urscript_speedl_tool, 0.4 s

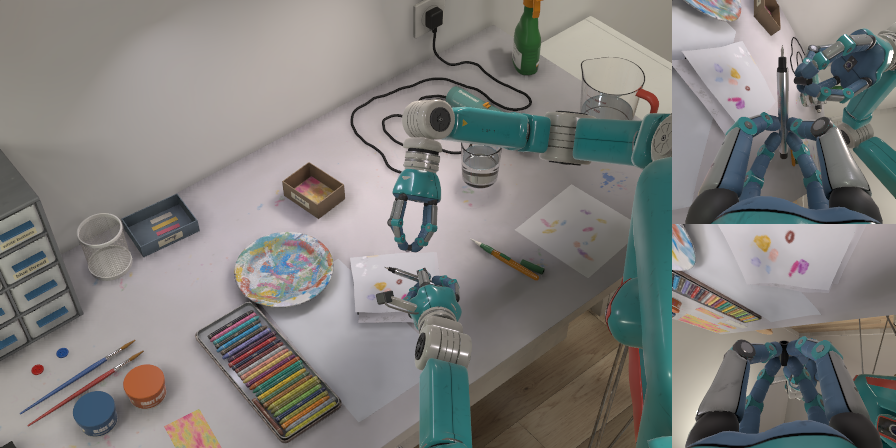R 51 1265 1147, -19 66 -73, 76 -37 -54, 11, tips 0 -12 121, 13 0 122, 0 13 122, -13 0 121. L 81 1287 1077, -3 38 93, -34 -87 35, 11, tips 0 11 123, 13 0 123, 0 -13 122, -12 0 122. Camera 1403, -4 72 69, 100 6 0

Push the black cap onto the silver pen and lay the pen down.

speedl(in_tool([-0.101, -0.041, 0.003, -0.36, -0.28, 1.84]), a=5) # right
rq_move(255) # right
set_thumb([0.000, 0.000, 0.000]) # right
set_index([0.000, 0.000, 0.000]) # right
set_middle([0.000, 0.000, 0.000]) # right
set_ring([0.000, 0.000, 0.000]) # right
speedl(in_tool([0.000, 0.000, 0.000, 0.00, 0.00, 0.00]), a=5) # left
rq_move(255) # left
set_thumb([0.000, 0.000, 0.000]) # left
set_index([0.000, 0.000, 0.000]) # left
set_middle([0.000, 0.000, 0.000]) # left
set_ring([0.000, 0.000, 0.000]) # left
